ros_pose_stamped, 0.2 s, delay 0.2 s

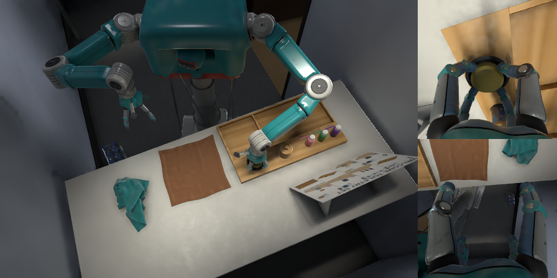R 372 -200 360, 1 1 -100, -43 -90 -1, 126, tips 0 -73 123, 72 0 123, 0 72 123, -72 0 123. L 445 271 64, 0 0 -100, -58 -82 0, 50, tips 0 32 123, 32 0 123, 0 -32 123, -32 0 123. Base. Camera 963 170 1355, -43 -8 -90, -6 100 -6
right_pose: {position: {x: 0.3718, y: -0.1999, z: 0.3596}, orientation: {x: -0.976, y: 0.218, z: -0.002, w: 0.004}}
right_gripper: {position: 0.1261}
right_thumb: {thumb_x: 0.0000, thumb_y: -0.0726, thumb_z: 0.1232}
right_index: {index_x: 0.0725, index_y: 0.0000, index_z: 0.1232}
right_middle: {middle_x: 0.0000, middle_y: 0.0725, middle_z: 0.1232}
right_ring: {ring_x: -0.0725, ring_y: 0.0000, ring_z: 0.1232}
left_pose: {position: {x: 0.4449, y: 0.2706, z: 0.0637}, orientation: {x: -0.953, y: 0.304, z: 0.001, w: 0.001}}
left_gripper: {position: 0.0504}
left_thumb: {thumb_x: 0.0000, thumb_y: 0.0316, thumb_z: 0.1226}
left_index: {index_x: 0.0319, index_y: 0.0000, index_z: 0.1229}
left_middle: {middle_x: 0.0000, middle_y: -0.0322, middle_z: 0.1228}
left_ring: {ring_x: -0.0320, ring_y: 0.0000, ring_z: 0.1230}
base: {forward: 0.0000, left: 0.0000, turn_left: 0.000}

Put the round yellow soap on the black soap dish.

right_pose: {position: {x: 0.3719, y: -0.1999, z: 0.3596}, orientation: {x: -0.976, y: 0.218, z: -0.002, w: 0.004}}
right_thumb: {thumb_x: 0.0000, thumb_y: -0.0725, thumb_z: 0.1232}
right_index: {index_x: 0.0723, index_y: 0.0000, index_z: 0.1233}
right_middle: {middle_x: 0.0000, middle_y: 0.0723, middle_z: 0.1233}
right_ring: {ring_x: -0.0723, ring_y: 0.0000, ring_z: 0.1233}
left_pose: {position: {x: 0.4443, y: 0.2706, z: 0.0633}, orientation: {x: -0.953, y: 0.304, z: 0.002, w: 0.001}}
left_gripper: {position: 0.0520}
left_thumb: {thumb_x: 0.0000, thumb_y: 0.0331, thumb_z: 0.1227}
left_index: {index_x: 0.0335, index_y: 0.0000, index_z: 0.1230}
left_middle: {middle_x: 0.0000, middle_y: -0.0339, middle_z: 0.1229}
left_ring: {ring_x: -0.0337, ring_y: 0.0000, ring_z: 0.1231}
base: {forward: 0.0000, left: 0.0000, turn_left: -0.001}
